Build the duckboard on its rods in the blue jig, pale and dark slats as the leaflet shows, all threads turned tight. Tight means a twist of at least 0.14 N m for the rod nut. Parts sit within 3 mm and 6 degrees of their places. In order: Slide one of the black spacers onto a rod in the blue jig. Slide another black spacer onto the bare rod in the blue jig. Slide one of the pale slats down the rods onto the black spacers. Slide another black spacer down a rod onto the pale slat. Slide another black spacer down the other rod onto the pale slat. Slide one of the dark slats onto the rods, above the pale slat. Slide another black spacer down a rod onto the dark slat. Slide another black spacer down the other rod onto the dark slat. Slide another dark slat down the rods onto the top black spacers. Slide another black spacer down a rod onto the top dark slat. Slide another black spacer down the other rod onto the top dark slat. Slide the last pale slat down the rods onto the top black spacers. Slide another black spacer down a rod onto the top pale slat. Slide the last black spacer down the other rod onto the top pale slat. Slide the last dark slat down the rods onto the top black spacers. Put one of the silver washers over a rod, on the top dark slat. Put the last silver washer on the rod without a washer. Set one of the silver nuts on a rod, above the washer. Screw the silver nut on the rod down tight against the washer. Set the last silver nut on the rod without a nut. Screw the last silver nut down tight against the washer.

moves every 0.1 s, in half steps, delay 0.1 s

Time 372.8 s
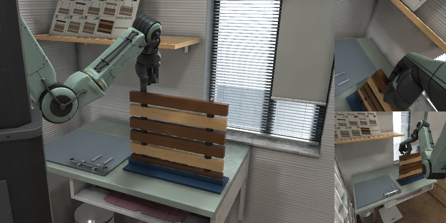C518 R479577531500600500502500600002t522538629i525566631m508552589r487548580e425564456

Rt500505498i500497497r500500499
Rm500500498r500500498
Rt500507498i501497497m500500497r500500497
Ri501495498m500500497
Rt501506499i501494498m500500497r500500498
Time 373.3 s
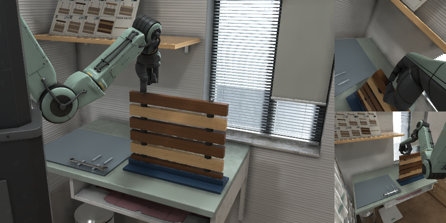C518 R479577531500600500502500600001t522540629i525566631m508553587r487549577e425564456

Rt501507498r500501498
Ri501493496m500500498r500501498
R500502500500502500500
R500502500500510500500t501508496i502492495m500500498r500500498
R501502499500514500500
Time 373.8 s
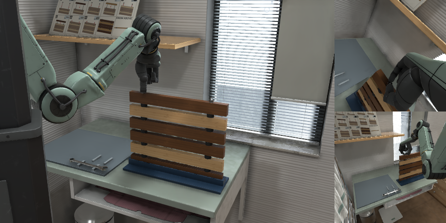C518 R479577531500600500505500600001t522540629i525566631m508553584r487549574e425564456

Rt502510496i502491495
hold
R500502500i501490494m500500499r500500499
Rt501511495i501489494m500500498
hold
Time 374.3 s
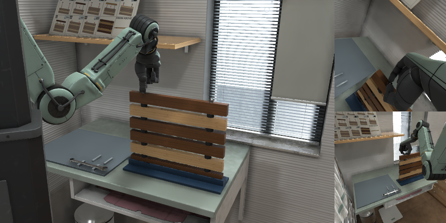C518 R479577531500600500508500600001t522540629i525566631m508553581r487549573e424564456

Rt502512494i502488493r500501499
hold
R500502500500506500500t503514494i503487492m500500499r500501498
R501502499500518500500
R501502499500530500500
R499502499500536500500t502515493i501486491m500501498
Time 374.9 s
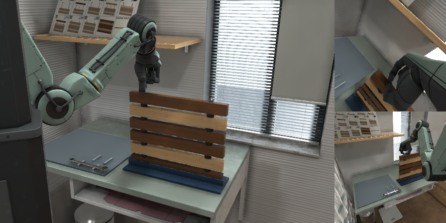C518 R480577531500600500521500598000t522540629i528566631m508553580r487551570e422565455

R497502500500536500500
R499502499500538500500t503516492i502484490r500500499
R501502499500538500500
R501502499499538499500t504517491i504483489m500500499r500501499
R500502497499538499500
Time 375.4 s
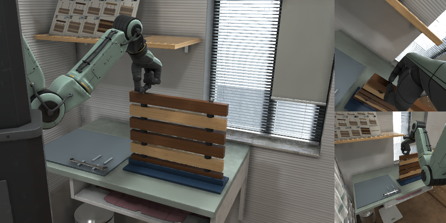C518 R479577531500600500553500585001t521540629i524566632m508554578r487551569e416567453

R500502497500538500500t504518490i504482488m500500498r500501499
R500502500500538500500
R500502500500538500500
R499502499500538500500
R499502499499538499500
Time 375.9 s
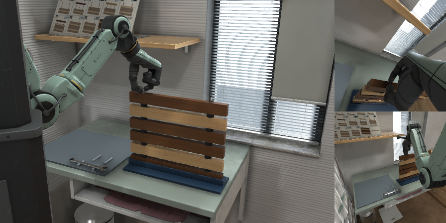C518 R480577531500600501578500563001t522540629i525566632m509554576r487552569e413568454

R499502499499538499500
R499502499500538500500
R499502499500538500500
R497504500499538501500t504519490r499500499
R497504500499538501500
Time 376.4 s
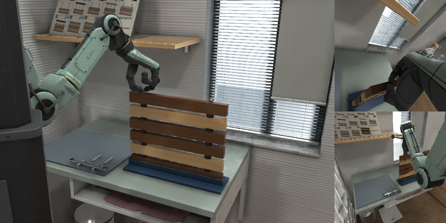C518 R479577530500600501595500531001t521540629i525567632m509554576r487552569e411567457

R497502500499538501500
R497504500497538500500
R497504500499538499500
R497504500500536500500
R497504500499532501500
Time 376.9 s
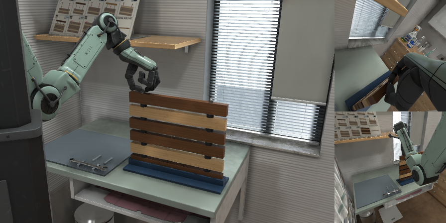C518 R479577530501600501600499493001t519540629i525567632m509554576r486552568e411565464

R497504500499526501500
hold
R499504501499504501500t509519490
hold
hold
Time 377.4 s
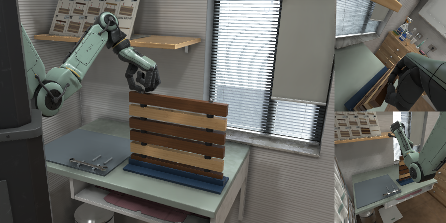C518 R479577530500600500598500481001t518540629i525567632m509554576r486552568e412564467

R500500500500500500500
hold
hold
hold
Rt506515492i502486491
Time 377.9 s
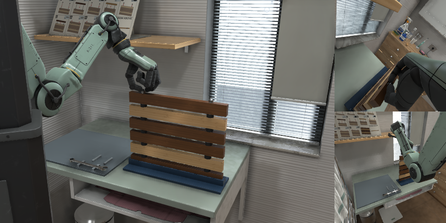C518 R479577530500600500598500481001t519540629i525567632m509554576r486552568e412564467

Rt502505498i501495498
R499500501t498499500i497501500
hold
Rt499498500i498502500
Rt499498500i499502500
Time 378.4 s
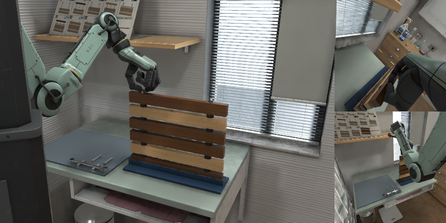C518 R479577530500600500598500481002t520540629i525568632m509554576r486552568e412564467

Rt500496500i500504500
Rt501494500i499508499m500499504r500499503
Rt502495500i499508499m500499508r500499506
Rt502498500m500498509r501499506
Rt501501500m499500507r501499506
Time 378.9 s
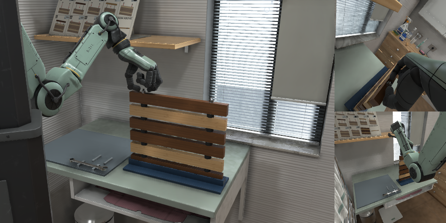C518 R479577530500600500598500481012t521534629i524577631m509552584r486551573e412564467

Rt501502500m499500505r500499505
Rr500498505
Ri500499500m500500502
hold
R500500500500498500500
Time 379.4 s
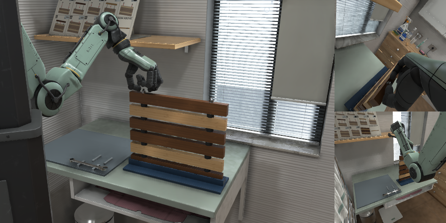C518 R479577530500600500598500481010t522535629i524577631m508552589r487548579e412564467

R499504499500486500500
R497508497499470501500
R499506496499452501500
R501500499500438500500
R501500501503432500500
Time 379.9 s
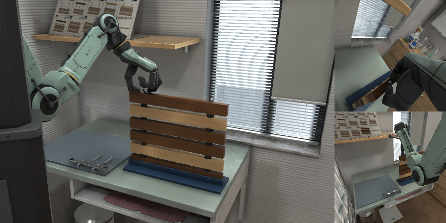C518 R479578529500600499599501516010t522535629i524576631m508552589r487548579e411566460

R501500501503430500500
R501500501500430500500
R500500503500430500500
R500500503503430500500
R501500501503434500500
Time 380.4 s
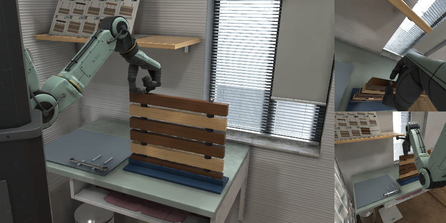C518 R479578530500600499572501569010t522535629i524577631m508552589r487548579e412568454

R501500501501448501500
R501500501501466501500
R500498500501484501500
hold
hold
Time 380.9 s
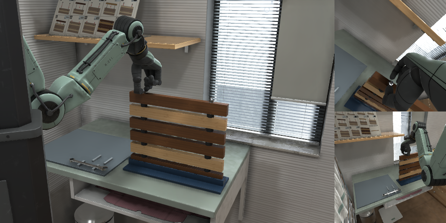C518 R479578530500600500544500590010t522535629i524577631m508552589r487548579e417567453

R500500500
Rt500501500i500498500
R501500501t500504500i500494500
R500498503
R500498503t500504499i501494499
Ri501494499
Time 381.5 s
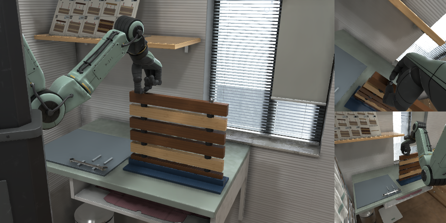C518 R479577531500600500544500590004t522539629i524571631m508552589r487548579e417567453

Rt500502500i501494500
Rt500498500i500498500
Rt500502498i500498498m500500499r500500499
Rm500500498r500500498
R500500500500508500500t501505498i501496498r500501497
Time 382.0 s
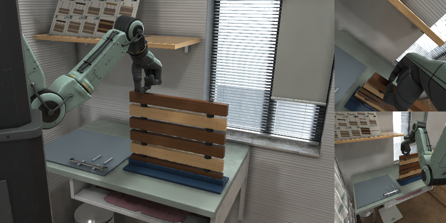C518 R480577531500600500544500590001t522540628i525567630m508552588r487548578e417567453

R501500499500514500500m500500498
R499500499500510500500t501505499m500500498
Ri501495498m500500498r500500499
R500500500t501506498i501494497m500500498r500500498
hold
Rt501507498i501493496m500500498
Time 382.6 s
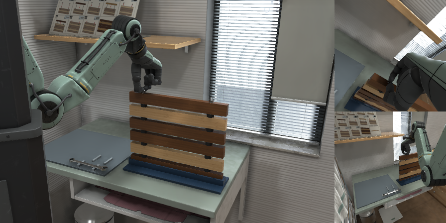C518 R480577531500600500550500587000t522541628i525567631m508552584r487549575e416567453

hold
Rt501508497i501491495r500500499
hold
Rt502509497i502490495m500501499r500501498
hold
Rt502510496i502489494m500500498
hold
Rt502511495i502488493m500500498r500500499
R500502500500502500500
R501502499500514500500t503512494i503487492r500500499
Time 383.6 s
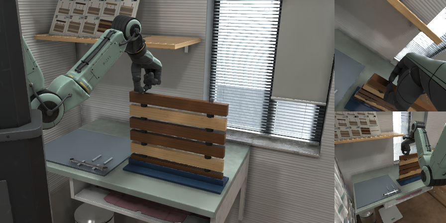C518 R479577531500600500550500587000t522541629i524567631m508553580r487550572e416567453

R501502499500528500500
R499502499500536500500t502514494i502486491m500500499r500500499
R499504499499538499500
R497504500499538499500t502515493i499485491m500500498r500501498
R497504500500538500500
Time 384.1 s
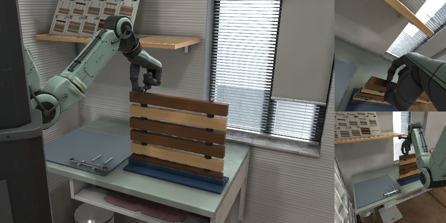C518 R480577530500600500572500569000t521541629i531566631m508553579r487550571e413568454

R500504500500538500500t505516492i498484490
R503504497499538499500
R503504497497538500500t508517491i501483488m500501499r500500499
R504504496499538501500
R502502496500538500500t508520490m500501499
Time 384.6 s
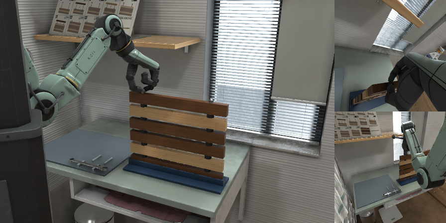C518 R479577530499600500593501536001t519540629i527566631m508554577r487551569e411567457

R502502496500538500500
R503502497500538500500
R503500497499538499500t506521489i501485491m500500499r500501499
R503500497500538500500t501515492i501490495
R501500499500536500500t501515492i502489494
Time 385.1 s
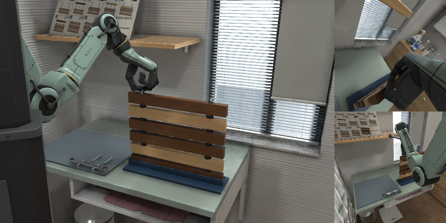C518 R479577530500600500600500501000t524546627i527559627m508554576r487552568e411565463

R501500499499532499500t501515492i502488494
R500502500499518501500t501516492
Rt502517491i503487493
R501502499500500500500t502517491
Ri503488492m500500499
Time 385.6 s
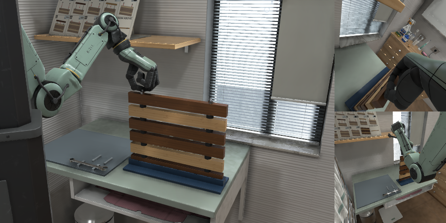C518 R479577530499600500599501486000t523546628i526559628m508554576r487552567e412564466

R500500500t501512494i502492495m500501497r500501497
Rt500507496i501497498
Rt500502498i501501500m500501497
Rt500499500i500504502m501500500r499500500
Rm500499504r500499503
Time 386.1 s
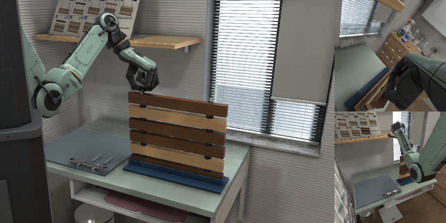C518 R479577530500600500599500486000t522546628i527561628m508555572r487552565e412564466

Ri500500501m500498506r500498505
Rt500502499i501497499m500499506r500498506
Rt500500499i500499499m500499506r500498505
Rt500495500i499508500m500499507r500499506
Rt499490502i497515501m499500507r500499507
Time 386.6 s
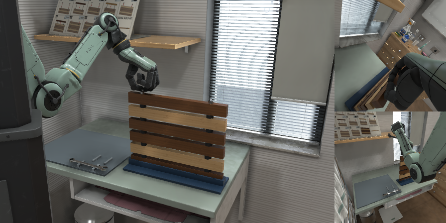C518 R479577530500600500599500486000t523544627i526564629m508553582r486549573e412564466

Rt499489502i497515501m499500507r500499506
Rt500494501i498509501m500500505r500499504
Ri499503500m500500502
Rm500500501
hold
